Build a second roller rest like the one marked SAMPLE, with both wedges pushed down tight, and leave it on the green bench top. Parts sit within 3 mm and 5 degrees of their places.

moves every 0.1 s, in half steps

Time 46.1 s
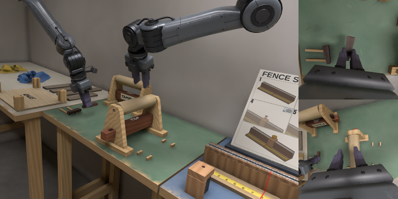C517 R500552465511586550583519448034e572482409 L441591499526595518565496424017e369472503

R506482520513480529500e535488373 L567440480508530479500e499478516
R508478521513480529500e535470411 L571438484510532479500
R508478519513478531500 L577434481510534477500
R504476518511476535500 L578432477510536475500
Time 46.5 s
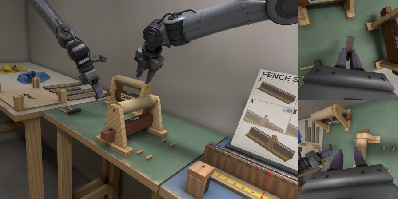C517 R502547470484580558583543465034e580477388 L458576495546587516543494410017e369467506

R504476518511476535500 L580430477512536475500
R504476520511478535500 L580430475512536475500
R504474520511478535500 L580430473512536475500
R506472518513478533500 L578428475510536475500
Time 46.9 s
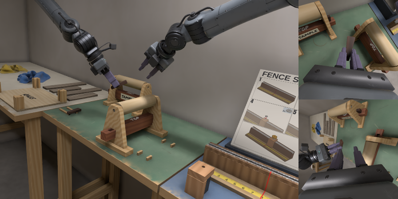C517 R502542474454567558574566483034e586467384 L475561489565576508515497401017e371464509

R505472516513478531500 L578430475510536475500e528482520
R503476514510480527500 L568438478510532477500
R503482512508486521500 L553452483507526483500
R503490506503492514500 L531470489503516490500
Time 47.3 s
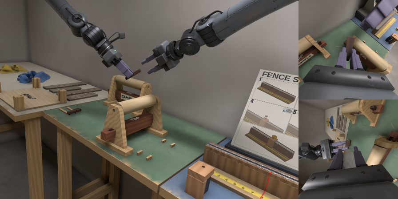C517 R503537476437554556562578496034e587464384 L488549485575566497495502400017e377461512

R502496502501496506500 L512488495
L502498498
R498500500 L500500500500500500500
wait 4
L498502500
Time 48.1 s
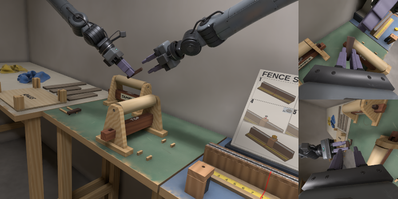C517 R503537477434552555560580497034e588464384 L490548485576564496492503400017e378461513

hold
hold
hold
B496501501
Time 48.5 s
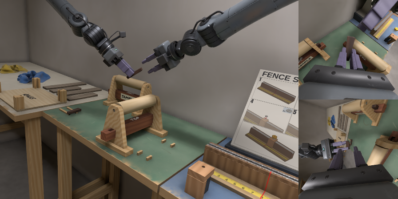C517 R503537477434552555560580497034e588464384 L489548485576564496492503400017e378461513

B486503505
L498500498 B472507511
B459510516
B449512519
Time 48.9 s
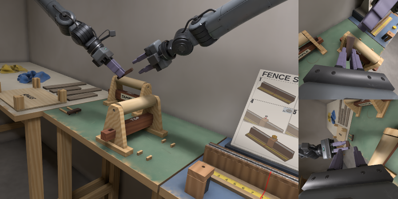C517 R494537469433552553561580499034e581464379 L480548477577564498495503400017e367461501

B445513521
B446512521
B452511519
B461509515
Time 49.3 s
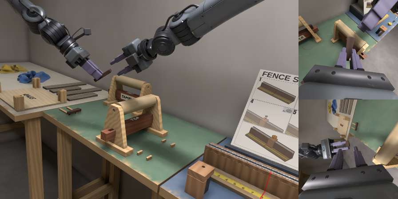C517 R474537450429552548560580503034e568464368 L459548457576564503502503400017e347461476

B473506511
B488503505
hold
hold
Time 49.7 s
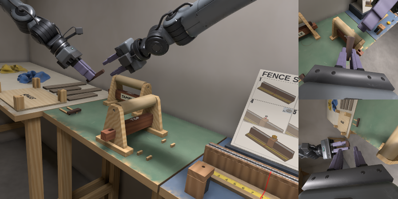C517 R471537447429552547560580504034e565464364 L456548453577564504503503400017e341461468

hold
hold
hold
R483512511
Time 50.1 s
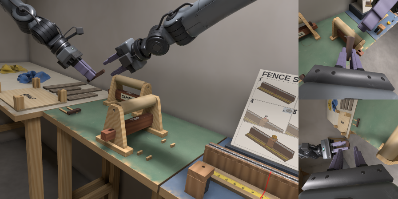C517 R471537447429552547560580504034e565464364 L456548454576564504503503400017e342461468

R466522523
R460526525
R468524521500500500466
R481514512
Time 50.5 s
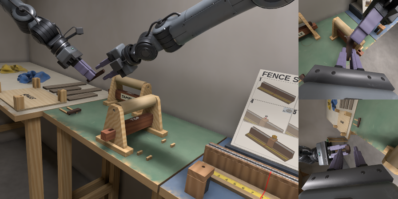C517 R463542452428552547560580504034e560471370 L456548453576564504503503400017e342461468

hold
hold
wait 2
L500500500500500500515
hold
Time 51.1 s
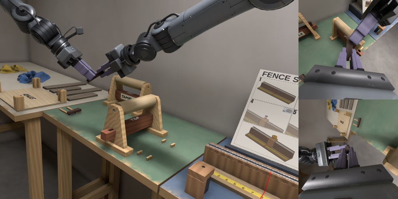C517 R462543452429552547560580504011e559472371 L456548453577564504503503400017e342461468

hold
hold
hold
hold
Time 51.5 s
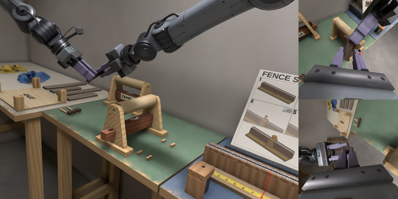C517 R462543452429552547560580504011e559472371 L456548453576564504503503400032e342461468

R502500500500500498500 L496498500
R510498497497506490500 L480486502
R517496492494516480500 L460478507498496502500
R521502482491524471500 L447506533493482511500
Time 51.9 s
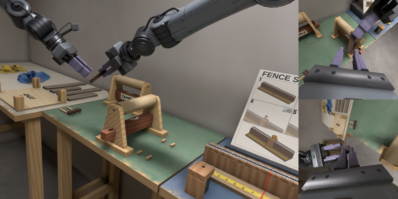C517 R465542451436558550566575499011e560471370 L451545454576565505504503400032e337458467

R522510472489528465500 L445542557488468519500
R519524458489528463500 L450560571486464523500
R512540447489530461500 L454568572486462523503
R505548441489530463500 L460570568486464523500
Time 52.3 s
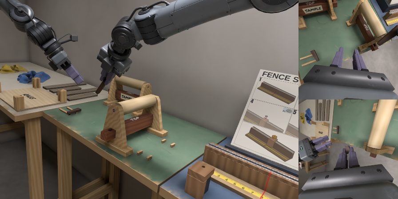C517 R469548441470578555583550474011e559474366 L439559470560578517534494406032e335458467

R501552440491528465500 L461566564488466521500
R504550448491524467500e451556510 L467558559490468519500e529510508
R504546455489522471500e452546544 L468554551490472519500
R509542467491522471500e445540587 L472550551491474517500
